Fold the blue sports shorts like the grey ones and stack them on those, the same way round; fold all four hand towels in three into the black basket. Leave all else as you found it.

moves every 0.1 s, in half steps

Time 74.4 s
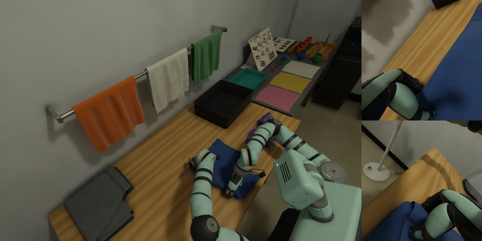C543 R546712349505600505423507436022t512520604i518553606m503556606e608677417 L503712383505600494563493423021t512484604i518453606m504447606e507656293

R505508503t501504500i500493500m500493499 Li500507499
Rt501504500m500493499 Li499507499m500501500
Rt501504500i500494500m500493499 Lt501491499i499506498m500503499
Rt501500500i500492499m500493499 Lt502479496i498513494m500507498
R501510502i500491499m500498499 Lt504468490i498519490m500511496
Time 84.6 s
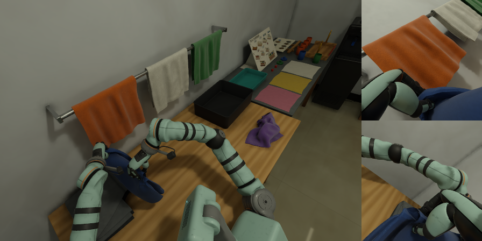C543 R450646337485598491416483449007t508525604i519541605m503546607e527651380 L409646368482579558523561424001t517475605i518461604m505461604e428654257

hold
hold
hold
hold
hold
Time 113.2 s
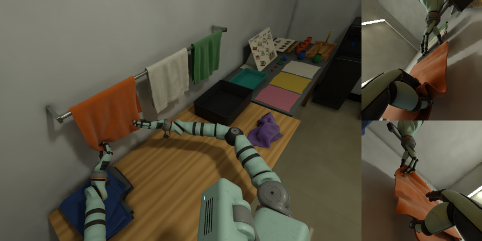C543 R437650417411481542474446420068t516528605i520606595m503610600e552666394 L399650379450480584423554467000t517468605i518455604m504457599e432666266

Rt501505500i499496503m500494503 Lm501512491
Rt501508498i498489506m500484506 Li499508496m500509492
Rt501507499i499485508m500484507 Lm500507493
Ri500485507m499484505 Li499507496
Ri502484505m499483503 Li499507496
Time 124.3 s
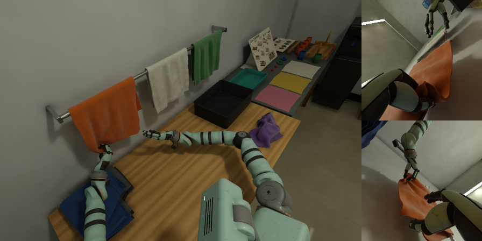C543 R447666413413481546473441424062t516528605i519601599m504604602e563676396 L399650379450480584423554467000t518472606i515460599m504466590e432666266

R493502496
R486504497
R480504499
R477502500
R477500502
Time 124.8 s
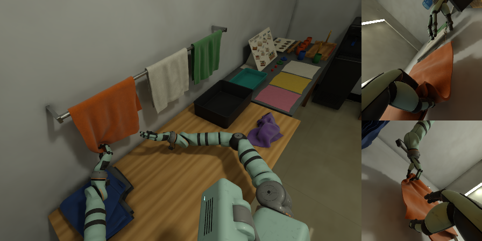C543 R442668414413481546473441424062t516528605i519601599m504604602e558677395 L399650379450480584423554467000t518472606i515460599m504466590e432666266

R476496506
R475494510
R478494505
R484490498
R486486488
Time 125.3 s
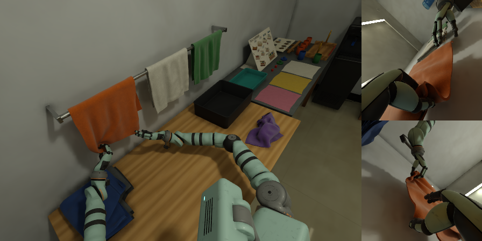C543 R435667416413481546473441424062t516528605i519601599m504604602e551677393 L399650379450480584423554467000t518472606i515460599m504466590e432666266

R486480482
R487478480
R489478479
R493480480
R499480481
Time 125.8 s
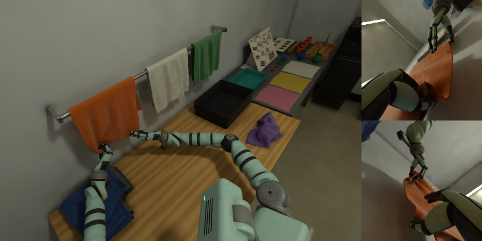C543 R432663411413481546473442424062t516528605i519601599m504604602e548676393 L399650379450480584423554467000t518472606i515460599m504466590e432666266

R500484484
R501488488e492492498
R501492490
hold
hold
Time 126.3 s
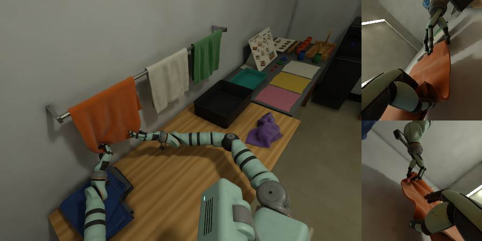C543 R431660409413481546473441424062t516528605i519601599m504604602e548674393 L399650379450480584423554467000t518472606i515460599m504466590e432666266

hold
hold
hold
hold
R506502501
R511508507
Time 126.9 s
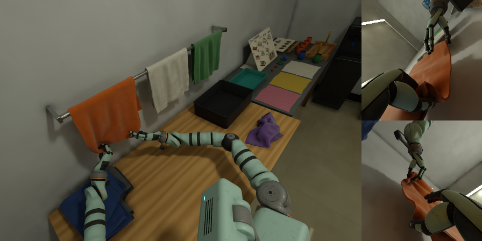C543 R432661409413481546473441424062t516528605i519601599m504604602e549674393 L399650379450480584423554467000t518472606i515460599m504466590e432666266

R514512510
R515516512
R515516514
R513514514
R509510513
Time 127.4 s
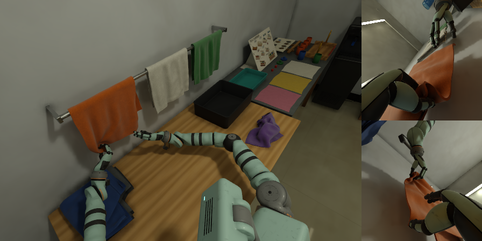C543 R435666414413481546473442424062t516528605i519601599m504604602e551676394 L399650379450480584423554467000t518472606i515460599m504466590e432666266

R505506514
R496504515
R490502516
R488500514
R492496508
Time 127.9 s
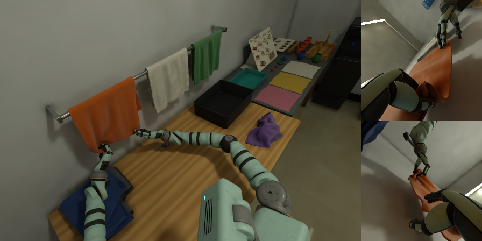C543 R433668419413481546473442424062t516528605i519601599m504604602e547677392 L399650379450480584423554467000t518472606i515460599m504466590e432666266

R498494501
hold
hold
hold
hold
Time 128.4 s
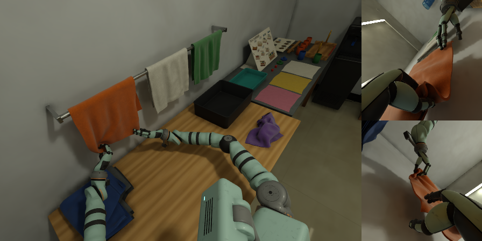C543 R433668419413481546473441424062t516528605i519601599m504604602e546677392 L399650379450480584423554467000t518472606i515460599m504466590e432666266

hold
hold
hold
hold
hold
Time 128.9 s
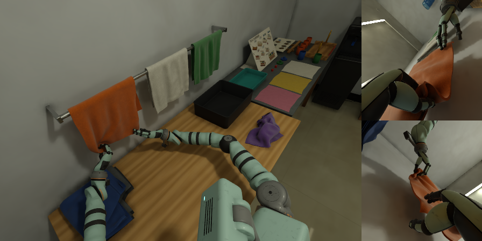C543 R433668419413481546473441424062t516528605i519601599m504604602e546677392 L399650379450480584423554467000t518472606i515460599m504466590e432666266

hold
hold
hold
Ri501505497m500506498
Ri502506496m500515491
Ri502506496m500515491
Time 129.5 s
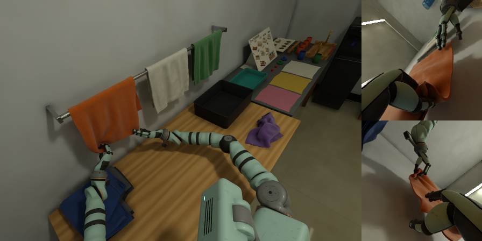C543 R433668419413481546473441424069t516528605i520605596m504614598e546677392 L399650379450480584423554467000t518472606i515460599m504466590e432666266

Ri501506496m500512492
Ri501506496m500507495
Ri500505496m500506496
Ri500505495m500504497
Ri500505495
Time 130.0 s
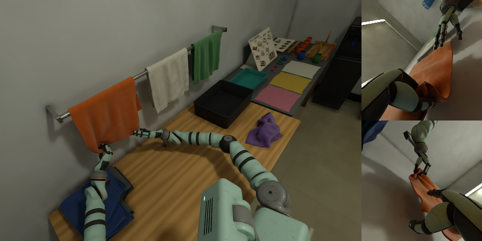C543 R433668419413481546473441424079t516528605i521612590m503625589e546677392 L399650379450480584423554467000t518472606i515460599m504466590e432666266

Ri501506494
Rt500501499i501505495
hold
Rt499500500
Rt499500500
R501496496t501500500
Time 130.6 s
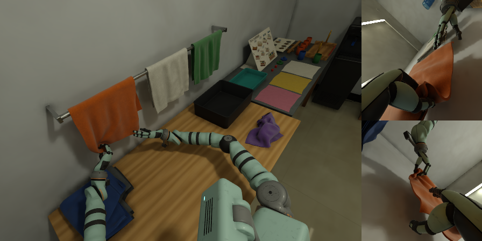C543 R433668419413481546473441424081t516528605i522618584m503626589e546677392 L399650379450480584423554467000t518472606i515460599m504466590e432666266

R499494498t502499500
R495492497t503499501
R492488492
R491482487t502500500
R492480483t500499500
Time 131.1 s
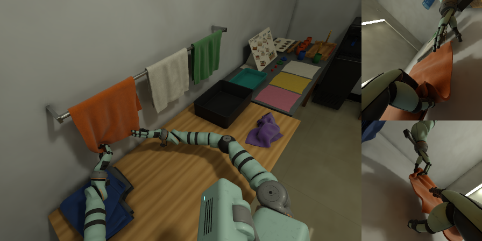C543 R431666418413481546473442424081t519527605i522618584m503626589e544676391 L399650379450480584423554467000t518472606i515460599m504466590e432666266

R492480482t500498501
R492478482t501497501
R492480482t501497501
R494482482t499496501
R497482481t499495501
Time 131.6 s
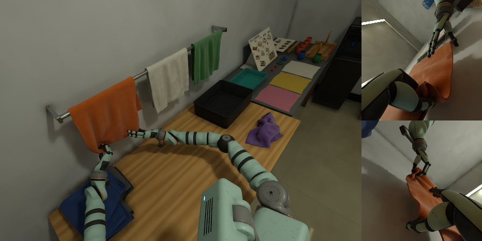C543 R428662415413481546473441424081t520523606i522618584m503626589e543674391 L399650379450480584423554467000t518472606i515460599m504466590e432666266

R500484484t498494501
R501490488t497494501
R502494492t496495500
Rt497498500
Rt499501500
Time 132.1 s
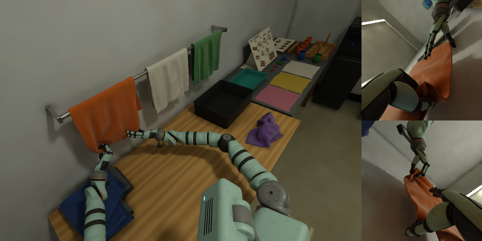C543 R427660412413481546473441424081t515516608i522618584m503626589e543674391 L399650379450480584423554467000t518472606i515460599m504466590e432666266

Rt500501500
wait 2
Rt499511499i498486511m500481512
Rt498525497i496460521m500459516
hold
Ri498473509
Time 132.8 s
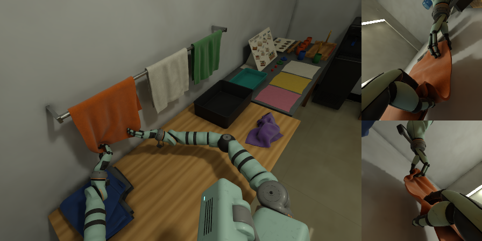C543 R427660412413481546473441424035t513538605i518583604m504588605e543674391 L399650379450480584423554467000t518472606i515460599m504466590e432666266

Ri499488502
Ri499492500m500495500
Ri500493500m500495500
Ri500494500m500495500
Ri500494500m500495500
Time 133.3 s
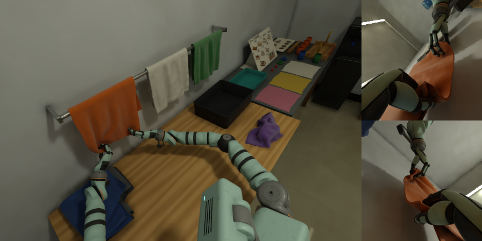C543 R427660412413481546473441424022t513541604i518571605m504581605e543674391 L399650379450480584423554467000t518472606i515460599m504466590e432666266

Ri500494500m500495500
Ri500495500m500495500
Ri500495500m500495500
Ri500495500m500495500
Rm500495500
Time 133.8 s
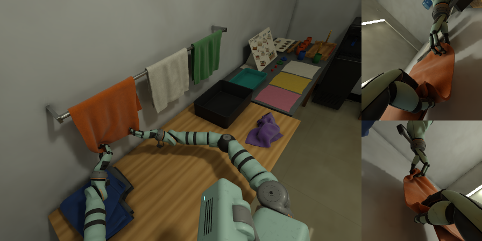C543 R428660412413481546473441424014t513541604i518563605m504573605e543674391 L399650379450480584423554467000t518472606i515460599m504466590e432666266

Ri500496500m500495500
Ri500496500m500495500
Ri500496500m500495500
Ri500496500m500495500
Ri500496500m500495500
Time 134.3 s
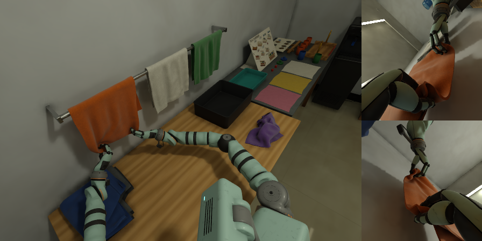C543 R427660412413481546473441424007t513541604i518557605m504565605e543674391 L399650379450480584423554467000t518472606i515460599m504466590e432666266

Ri500496500m500495500
Ri500496500m500495500
Ri500495500m500495500
Ri500495500m500495500
Ri500494500m500495500
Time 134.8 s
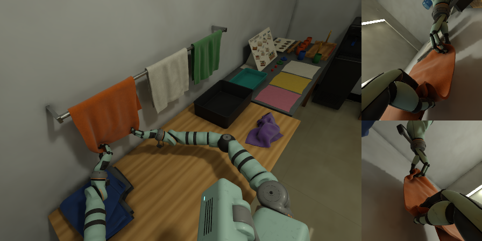C543 R427660412413481546473441424003t513539605i518553606m504557605e543674391 L399650379450480584423554467000t518472606i515460599m504466590e432666266

Ri500493500m500495500
Ri500492499m500495500
Ri500491499m500495500
Ri500495499m500494500
Rm500494500
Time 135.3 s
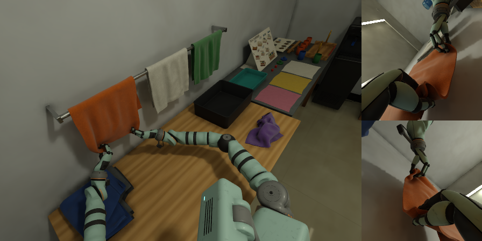C543 R427660412413481546473441424002t513536606i519549607m504551606e543674391 L399650379450480584423554467000t518472606i515460599m504466590e432666266

Rm500493499
Rm500493499
Rm500492499
Rm500492499
Rt500512496i499490497m500495497
Rt502524490i498483493m500492494
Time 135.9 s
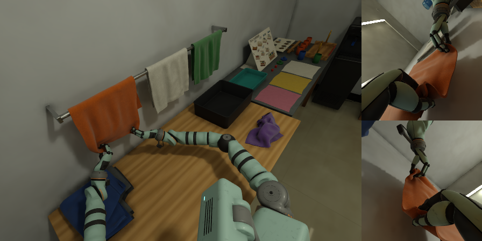C543 R427660412413481546473442424000t513535606i519549607m503547608e543674391 L399650379450480584423554467000t518472606i515460599m504466590e432666266

Rt504535483i497476489m501488492
Rt505536481i497476488m501486493
hold
Rm500486493
Li502509494
hold
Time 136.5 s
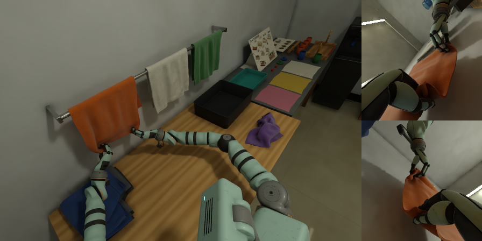C543 R428660412413481546473442424000t514538605i519547606m505548607e543674391 L399650379450480584423554467000t518472606i515460599m504466590e432666266

hold
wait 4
R508492494496502501500 L508494492501498496500
R517486492491504502500 L513492489502494490500
R526478488486508505500 L520490485506492485500
R533474484482510506500 L528488480507490479500
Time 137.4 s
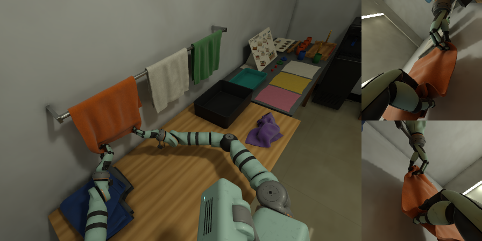C543 R430658411415482550471436429000t514538605i519547606m505548607e548675393 L401649377446482582428560465000t518472606i515460599m504466590e430668262

R537468483478510505500 L529484476508488477500
R538464481476510504500 L531480475508488475500i501509494e496548484
R538464479476510504500 L532476473509486473500e501546490
R538462479478512507500 L532476473508486475500
R538460479478512507500 L532474473510486476500i499509493
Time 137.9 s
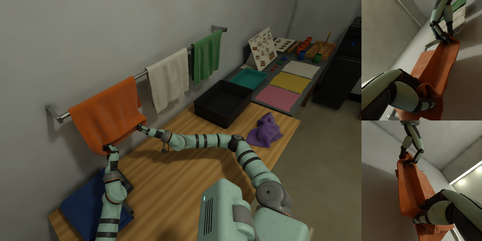C543 R439651407420491560468423445000t514538605i519547606m505549607e557679395 L408645372435491575447576463000t518473606i517461598m504465591e429679257

R536460480476512506500 L528474472509486473500
R536458480474510506500 L526470472507488473500
R536456480472508503500 L526470472507492473500
R534454480472504503500e507474504 L526466470507496473500i499509493
R534452482472500505500e508472502 L524460469507500471500
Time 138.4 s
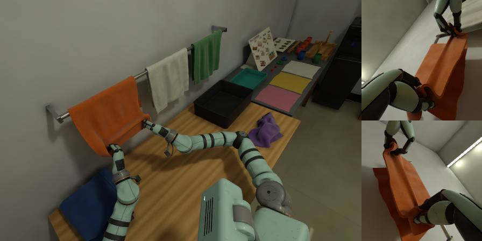C543 R450639400425505566468410470000t513539605i519547606m506550607e561674396 L417638364428505569473590465000t517473606i518461597m504464592e428679256

R534450482470498505500 L523456469507502471500i499509493
R534444482470500505500 L523452469507500471500
R534446482470500505500 L523452469507500471500
R533446484470500505500 L521450468507502471500e500480508
R534444482468500504500 L521448466507502471500
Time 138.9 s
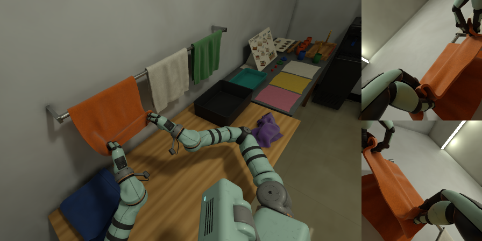C543 R458627394422521559471404496000t513539605i519547606m506551608e563667396 L425627357434520573499596472000t517474606i517462597m504464592e429675258

R534444480467500506500t505533482e495468497 L524448465506500470500
R537444478469500507500 L525446465506500470500
R539444477470500505500 L528448464506500470500
R539448477473496499500 L528452462503502474500
R538450475476494496500 L526454461498506475500
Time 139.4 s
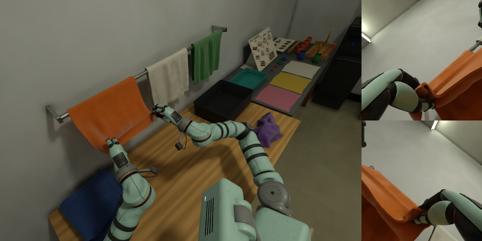C543 R466615387420533550474406520000t512538605i519546606m506551608e562658395 L432615350443533575522594475000t517474606i517462596m504465592e431670264

R540450471477494492500 L531452460495508478500e505464512
R543448470480492491500 L533452459493508480500e506458510
R543448470480490491500 L533452459491508479500e508460510
R543450468480490491500 L536452458491510479500e512456511
R546452466480492491500 L538454458491510479500e512454509
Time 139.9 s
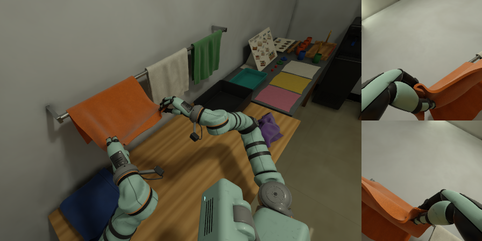C543 R477603377419550532462415536000t512539605i519546606m505550608e565647393 L443603339461549578539585466000t517474606i517463596m504466591e434659267

R546452466480492491500 L538454456491508477500
R546452464478490490500 L539454454491508477500
R546452464478490490500 L539454454491510479500
R544456464480492491500 L538456456492510482500
R541460467484492492500 L535460459492508482500
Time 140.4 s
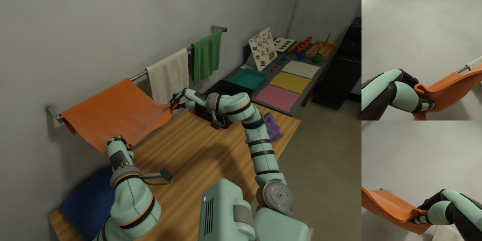C543 R489592366422562513450427547000t512539605i519546606m505550608e568636389 L455592329480561576550573454000t517474606i517463595m504466591e438644268

R533468475487494493500 L527468466494504484500
R525476484489496495500 L519476476497502489500
R514484493 L508486486
L502492492499500498500
hold
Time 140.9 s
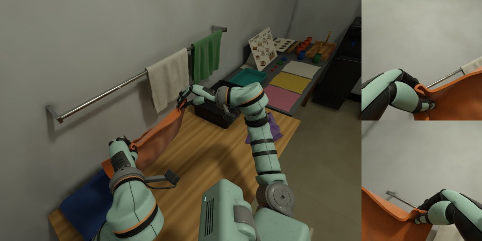C543 R494588362425565505445433549000t512539605i519546606m505550608e569631387 L460588324488565575554567450000t517475606i517463595m504466590e439636265

R502494500
hold
hold
hold
hold
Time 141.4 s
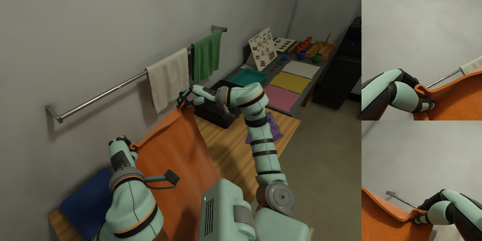C543 R494588362425565505445433549000t512539605i519546606m505550608e569631387 L460588324488566575554567449000t517475606i517463595m504466590e440636265

hold
hold
hold
hold
hold
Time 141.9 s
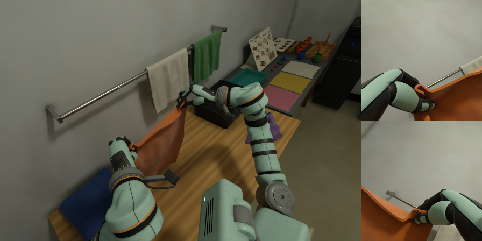C543 R494588362425565505445433549000t512539605i519546606m505550608e569631387 L460588324488566575554567449000t517475606i517463595m504466590e440636265

hold
hold
hold
hold
hold
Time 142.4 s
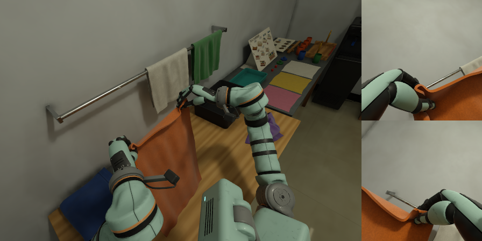C543 R494588362425565505445433549000t512539605i519546606m505550608e569631387 L460588324488566575554567449000t517475606i517463595m504466590e440636265

hold
hold
hold
hold
hold
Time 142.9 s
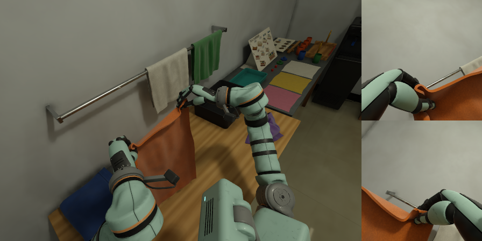C543 R494588362425565505445433549000t512539605i519546606m505550608e569631387 L460588324488566575554567449000t517475606i517463595m504466590e440636265

hold
hold
hold
hold
hold
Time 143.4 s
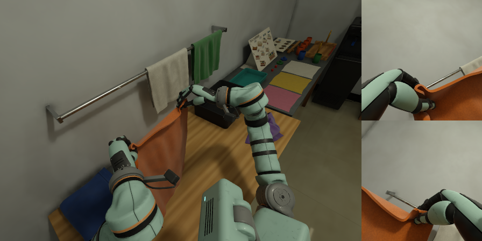C543 R494588362425565505445433549000t512539605i519546606m505550608e569631387 L460588324488566575554567449000t517475606i517463595m504466590e440636265

hold
hold
hold
hold
hold
